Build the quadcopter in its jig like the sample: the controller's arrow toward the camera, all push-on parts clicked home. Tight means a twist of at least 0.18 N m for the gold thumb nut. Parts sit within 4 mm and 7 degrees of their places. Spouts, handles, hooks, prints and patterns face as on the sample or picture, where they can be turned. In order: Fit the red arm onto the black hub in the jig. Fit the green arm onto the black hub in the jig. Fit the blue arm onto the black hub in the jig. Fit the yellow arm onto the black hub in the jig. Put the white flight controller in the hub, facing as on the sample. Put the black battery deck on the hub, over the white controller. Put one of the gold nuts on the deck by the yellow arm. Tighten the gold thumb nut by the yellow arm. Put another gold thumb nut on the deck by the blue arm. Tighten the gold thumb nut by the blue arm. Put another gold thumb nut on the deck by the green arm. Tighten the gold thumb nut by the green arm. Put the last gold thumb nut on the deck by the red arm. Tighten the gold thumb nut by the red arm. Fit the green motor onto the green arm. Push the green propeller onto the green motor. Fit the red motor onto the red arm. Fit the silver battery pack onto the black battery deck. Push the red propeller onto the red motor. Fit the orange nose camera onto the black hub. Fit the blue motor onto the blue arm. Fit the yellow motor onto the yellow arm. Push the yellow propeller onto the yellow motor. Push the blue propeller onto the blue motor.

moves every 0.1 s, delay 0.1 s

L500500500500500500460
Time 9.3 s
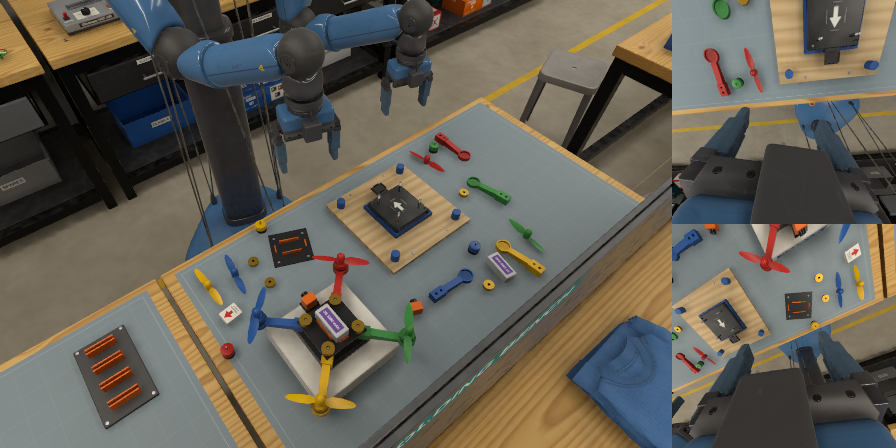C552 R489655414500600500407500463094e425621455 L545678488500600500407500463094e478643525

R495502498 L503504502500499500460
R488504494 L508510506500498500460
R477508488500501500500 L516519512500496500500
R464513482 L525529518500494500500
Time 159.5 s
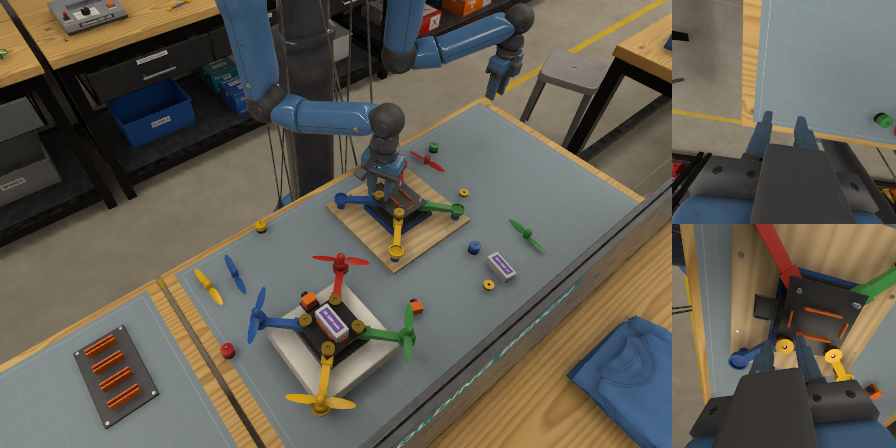C552 R530712444500600500596500472033e460667479 L622705539500600500422500438033e545667532

R500500500500448500500
R500499500500459500500
R500499500500481500500
R500500500
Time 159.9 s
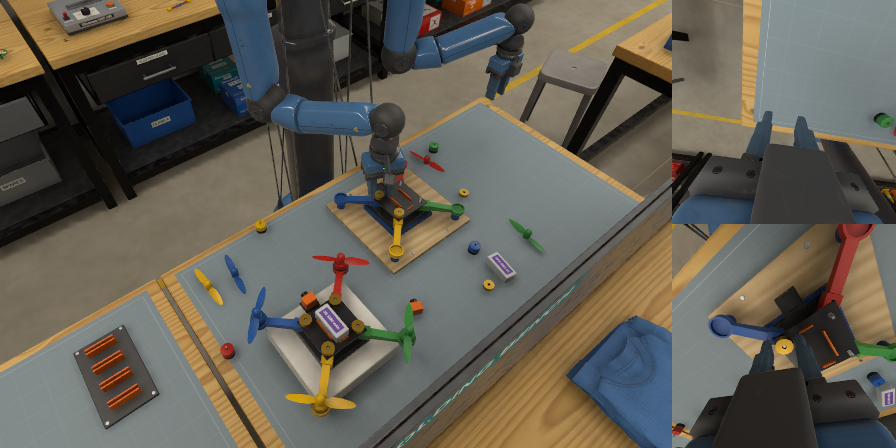C552 R530712444500600500596500528033e460667479 L622705539500600500422500438033e545667532

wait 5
R499500500
hold
R500500500
hold
R500500500500500500484
hold
hold
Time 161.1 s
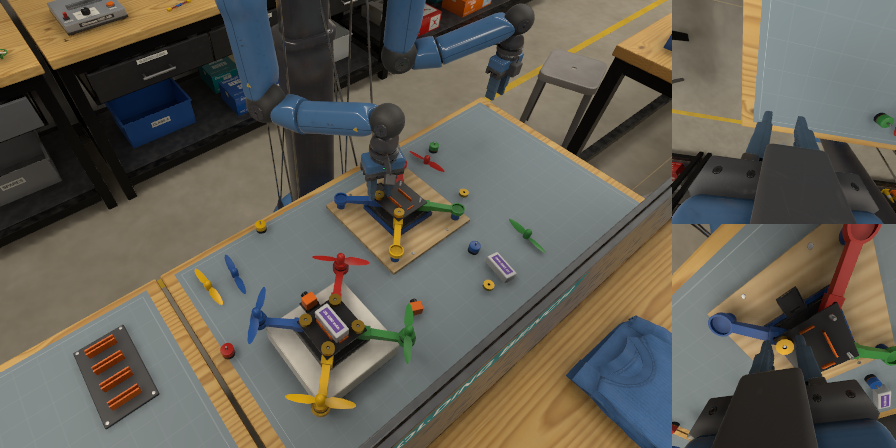C552 R530712444500600500596500528033e460667479 L622705539500600500422500438033e545667532

hold
hold
hold
R500500500500503500500
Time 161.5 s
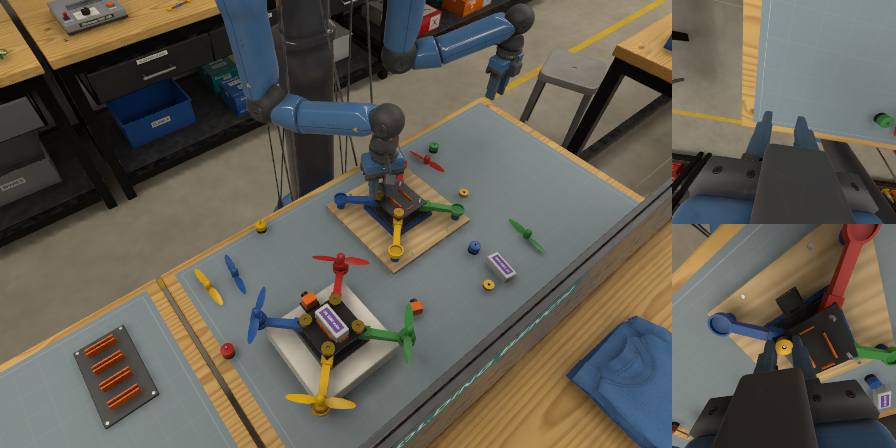C552 R530712444500600500596500528024e460667479 L622705539500600500422500438033e545667532

R500500500499521500491
R500500500499541500500
R500500500500549500500
R500500500500550500500
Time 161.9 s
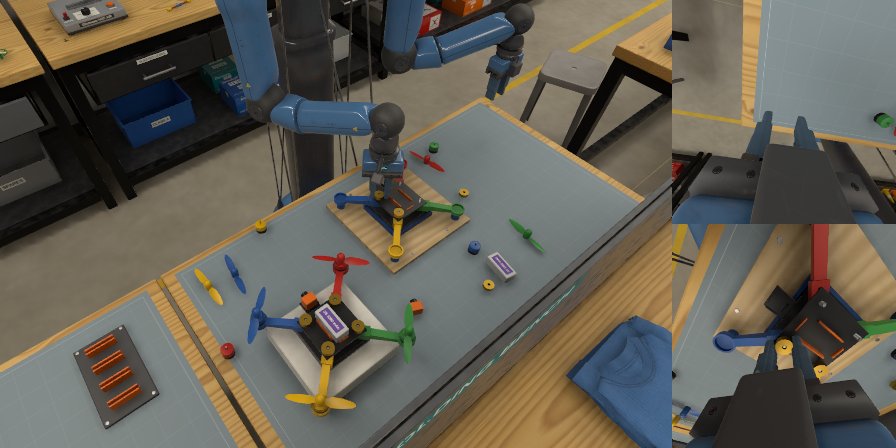C552 R530712444500600500597500477024e460667479 L622705539500600500422500438033e545667532

R500500500500550500500
R500500500500550500500
R500500500500551500500
R500500501500551500500
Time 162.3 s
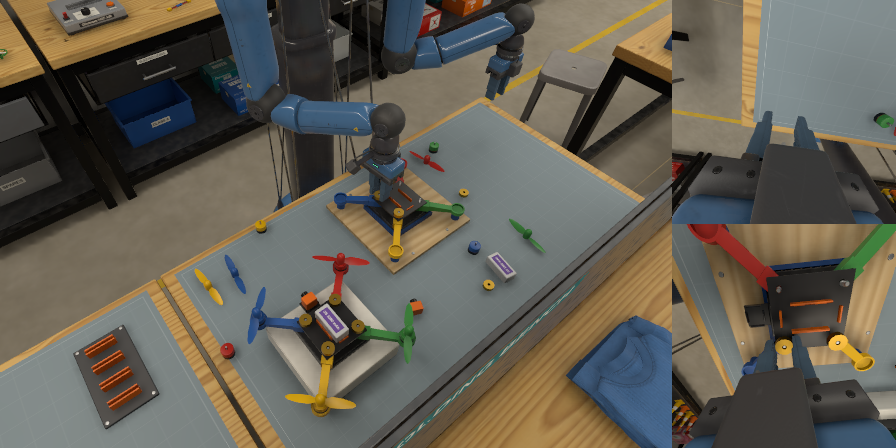C552 R530712444499600500553500415024e460667479 L622705539500600500422500438033e545667532

R500500501500551500500
R500500501500551500500
R500500501500550500500
R500500501500550500500
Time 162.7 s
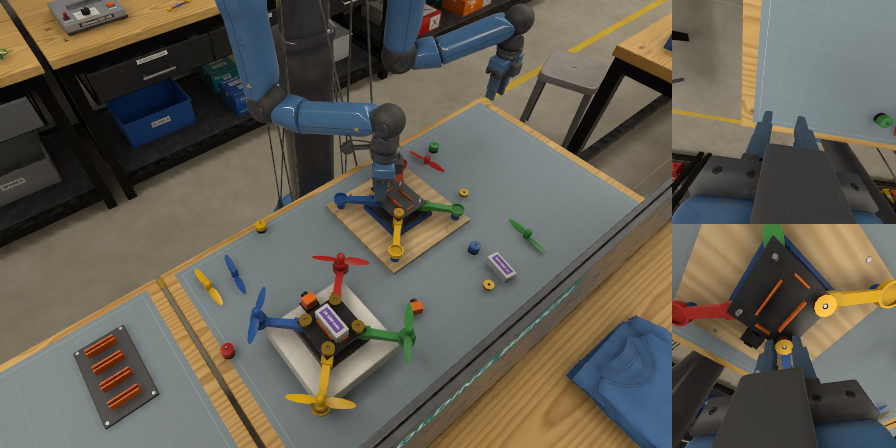C552 R530712444499600500479500402024e460667479 L622705539500600500422500438033e545667532

R500500501500551500500
R500500501500551500500
R500500501500550500500
R500500501500551500500
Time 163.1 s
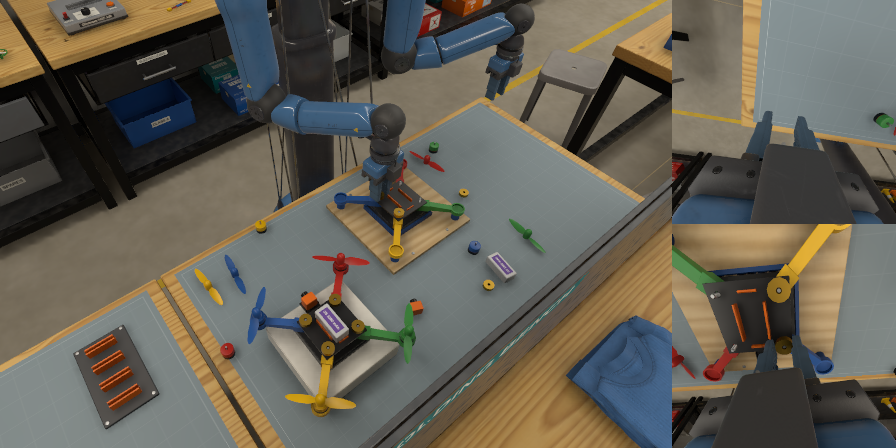C552 R530712444500600500416500445024e460667479 L622705539500600500422500438033e545667532

R500500501500551500500
R500500501500550500500
R500500501500551500500
R500500501500548500500
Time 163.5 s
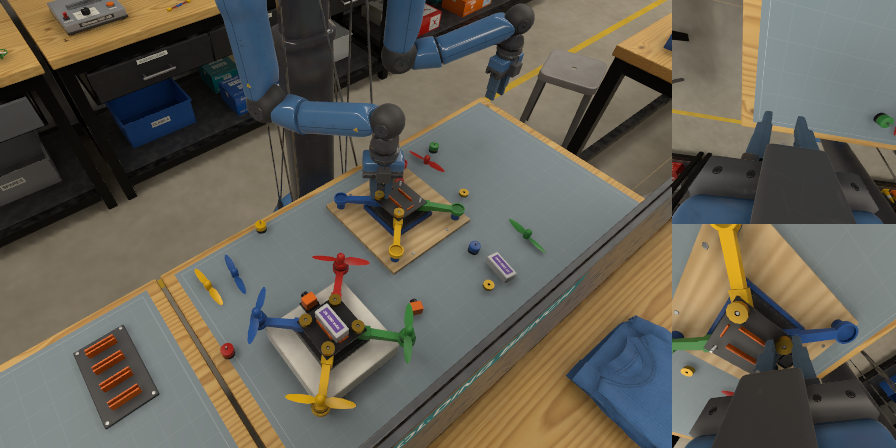C552 R530712444500600500402500520024e460667479 L622705539500600500422500438033e545667532

R500500501500529500500
hold
hold
hold
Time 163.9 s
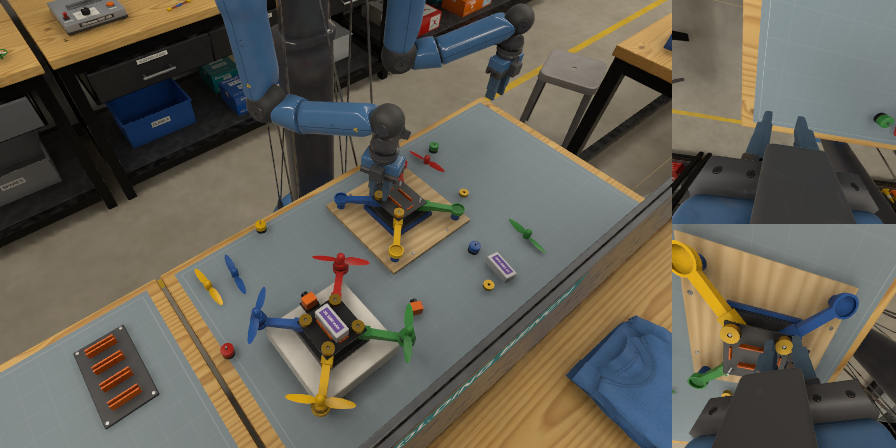C552 R530712444500600500410500544024e460667479 L622705539500600500422500438033e545667532

R500500501500508500500
R500500501500515500500
R500500501500517500500
R500500501500518500500
